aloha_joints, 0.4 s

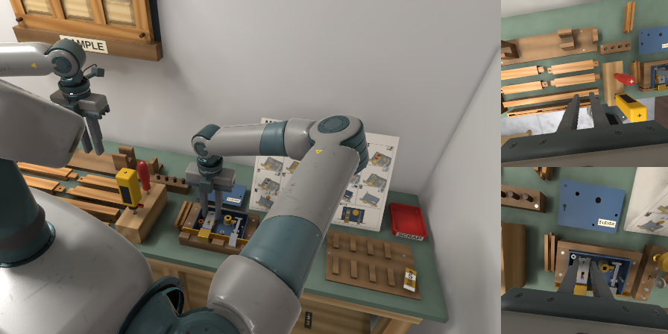R joints 100 6 -112 101 97 -69 75, 521 59 62, -1 -1 -100, 28 -96 0, 28. L joints 130 72 -117 129 -74 92 71, 426 385 231, -1 0 -100, 28 -96 0, 24. Torso joints 689. Base. Camera -41 -332 805, 69 34 -64, 47 -88 5
[2.266, 1.261, -2.043, 2.254, -1.290, 1.599, 1.231, 0.19, 1.739, 0.107, -1.949, 1.755, 1.689, -1.196, 1.304, 0.22, 0.689, 0.000, 0.000, 0.000]

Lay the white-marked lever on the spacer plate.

[2.266, 1.261, -2.043, 2.254, -1.290, 1.599, 1.231, 0.19, 1.761, 0.116, -1.931, 1.765, 1.712, -1.214, 1.300, 0.22, 0.689, 0.000, 0.000, 0.001]
